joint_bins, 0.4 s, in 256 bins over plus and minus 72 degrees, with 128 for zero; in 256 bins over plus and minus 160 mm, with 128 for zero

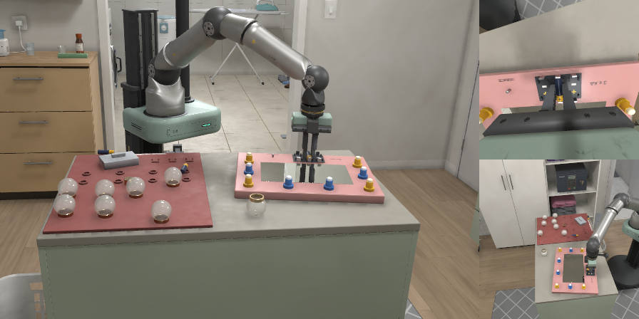R joints 2 54 20 65 -17 65 58, 692 92 41, -1 0 -100, 65 76 -1, 12. Torso joints 500. Base. Camera 1679 -989 563, -72 60 -35, 63 78 3

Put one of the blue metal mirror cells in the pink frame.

128 128 128 128 128 128 128 63 128 128 128 128
